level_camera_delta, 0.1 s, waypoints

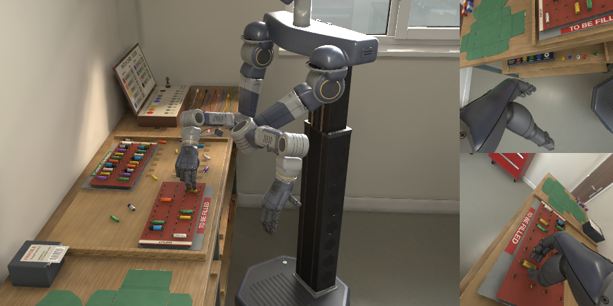R -141 896 1553, 0 100 0, -13 0 -99, 17, tips 15 31 125, 24 62 125, 6 62 125, -10 40 65, -21 39 60. L 149 831 1249, 37 91 20, 80 -42 43, 96, tips 15 12 123, 21 -106 124, 4 -106 125, -13 -107 122, -28 -104 102. Base. Camera 965, 0 44 90, 100 1 0

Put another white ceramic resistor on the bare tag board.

R500480510500499500499t500499500i500500500m500499499r500500500l500500500 L500500500 B501501500
